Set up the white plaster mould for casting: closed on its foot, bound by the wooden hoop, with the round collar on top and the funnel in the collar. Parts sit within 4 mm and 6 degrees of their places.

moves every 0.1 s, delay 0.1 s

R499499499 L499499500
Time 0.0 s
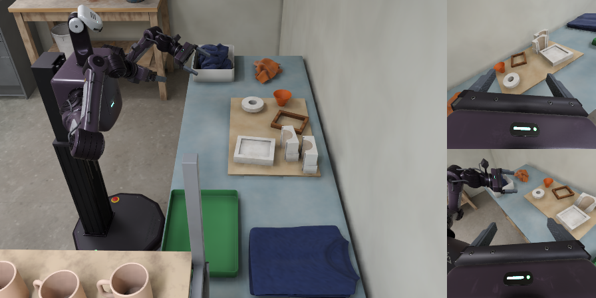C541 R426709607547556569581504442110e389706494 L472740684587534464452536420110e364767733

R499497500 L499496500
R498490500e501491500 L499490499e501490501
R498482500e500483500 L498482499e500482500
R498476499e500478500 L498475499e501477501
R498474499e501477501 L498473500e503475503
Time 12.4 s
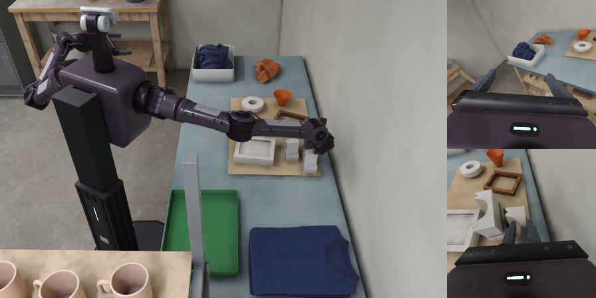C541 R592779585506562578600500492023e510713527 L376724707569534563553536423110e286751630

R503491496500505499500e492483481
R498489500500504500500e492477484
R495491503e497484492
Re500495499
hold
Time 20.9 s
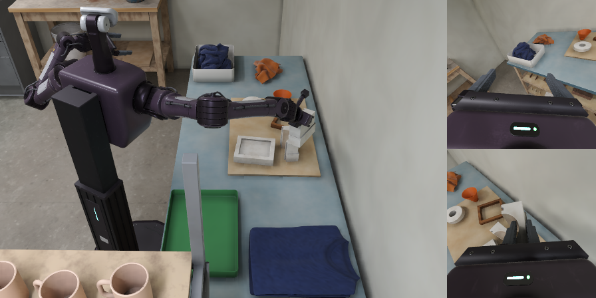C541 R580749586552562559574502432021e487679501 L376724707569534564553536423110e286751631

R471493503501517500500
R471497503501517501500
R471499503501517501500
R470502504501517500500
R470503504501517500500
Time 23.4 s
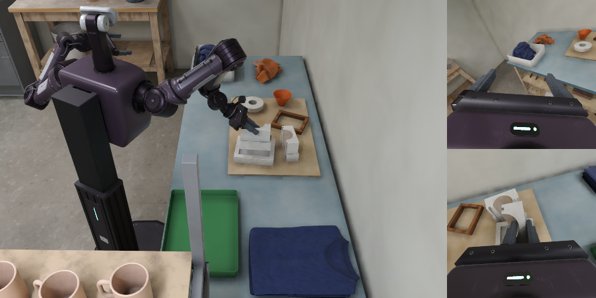C541 R532769590578562488481505402020e502665565 L376724708569534563553536423110e286751631

R499505497
hold
hold
R499498500
hold
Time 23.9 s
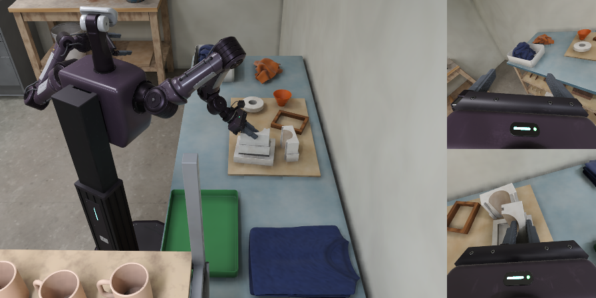C541 R531773589577562487480505402020e501666570 L376724707569534563553536423110e286751630

R499498499501500499500
R499499499502500500500
R500502499502501500500
R500503499502501500500
R499503499502500500500
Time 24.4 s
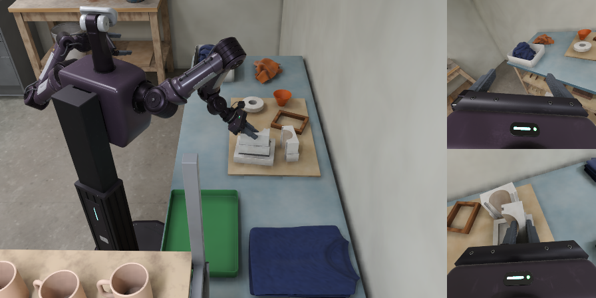C541 R531774589577562488479506402020e502667569 L376724707569534563553536423110e286751630

R499504499
R499504499
R499503499
R499503500
R499502500
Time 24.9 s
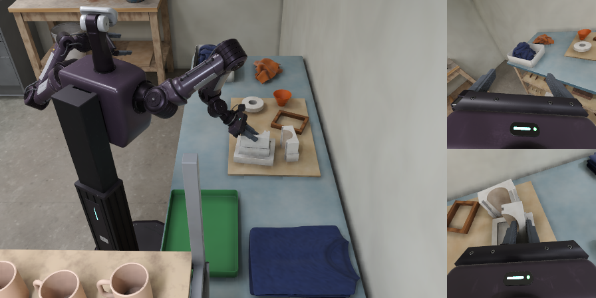C541 R532777589577563489479508403020e503669570 L376724707569534563553536423110e286751630

R499500499
R499499499
hold
hold
R499500499500500500514
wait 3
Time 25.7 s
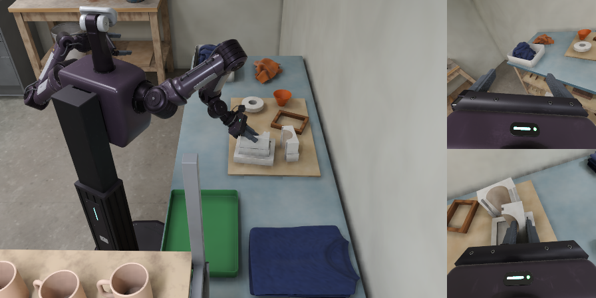C541 R532778589577563489479508402020e503670571 L376724707569534563553536423110e286751630

hold
hold
R500497499
R500491499
R500482500
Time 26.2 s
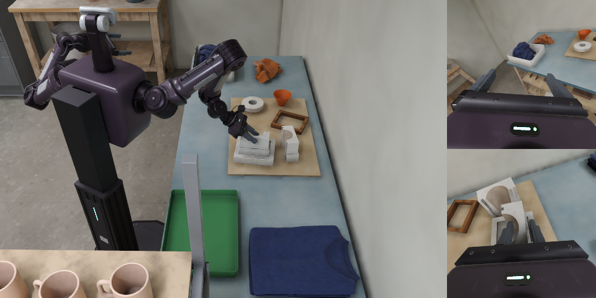C541 R531777589577563489479508403034e503670571 L376724707569534563553536423110e286751630

R501471503
R503465510
R507463520
R509468524
R508475523
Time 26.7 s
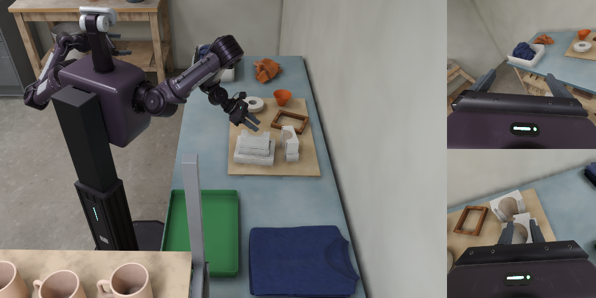C541 R533762594577563489479508403034e499661562 L376724707569534563553536423110e286751630

R507482518500500499466
R505488511
R502494505500500500500
R500497501
hold
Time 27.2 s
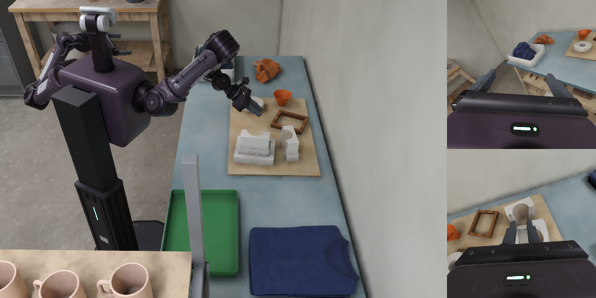C541 R536753604577563488479508403015e496657563 L376724707569534563553536423110e286751631

hold
hold
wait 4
R501500498
hold
hold
